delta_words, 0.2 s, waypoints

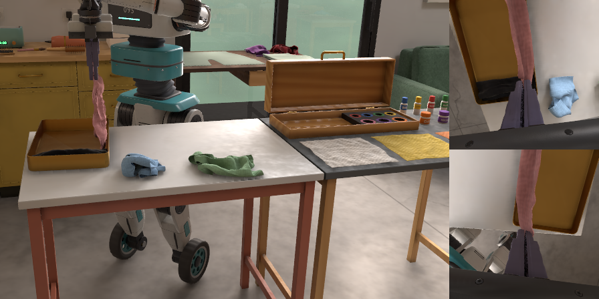R -441 355 1794, 0 100 0, -98 0 -21, 2. L -398 356 1593, 0 100 1, 98 0 21, 2. Base. Camera 618, 1 35 94, 100 -3 0

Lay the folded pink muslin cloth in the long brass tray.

R left 20 down 10 near 5 tipaway 0 close 2 L left 20 down 10 near 5 tipnear 1 tipleft 1 open 2 B500500500
